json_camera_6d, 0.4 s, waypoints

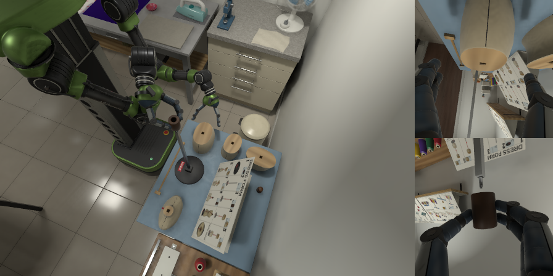R -116 -56 710, 65 75 15, 68 -66 33, 29, tips 0 -23 144, 12 23 146, -12 24 146. L -6 -96 1159, -22 93 30, 96 27 -12, 126, tips 0 75 145, 12 -74 146, -12 -74 146. Base. Camera 1921, 1 -42 -91
{"right": {"position": [-0.116, -0.056, 0.710], "rotation": [-0.342, 0.114, 0.933, 0.680, -0.656, 0.329], "gripper": 0.029, "thumb": [0.000, -0.023, 0.144], "index": [0.012, 0.023, 0.146], "middle": [-0.012, 0.024, 0.146]}, "left": {"position": [-0.006, -0.096, 1.159], "rotation": [0.193, -0.259, 0.946, 0.955, 0.270, -0.121], "gripper": 0.126, "thumb": [0.000, 0.075, 0.145], "index": [0.012, -0.074, 0.146], "middle": [-0.012, -0.074, 0.146]}, "base": [0.000, 0.000, 0.000]}

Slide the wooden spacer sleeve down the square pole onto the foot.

{"right": {"position": [-0.106, 0.019, 0.853], "rotation": [-0.336, 0.118, 0.935, 0.680, -0.656, 0.327], "gripper": 0.015, "thumb": [0.000, -0.002, 0.136], "index": [0.012, 0.005, 0.140], "middle": [-0.012, 0.005, 0.140]}, "left": {"position": [-0.006, -0.096, 1.159], "rotation": [0.194, -0.260, 0.946, 0.955, 0.270, -0.122], "gripper": 0.126, "thumb": [0.000, 0.074, 0.145], "index": [0.012, -0.073, 0.146], "middle": [-0.012, -0.074, 0.147]}, "base": [0.000, 0.000, 0.000]}
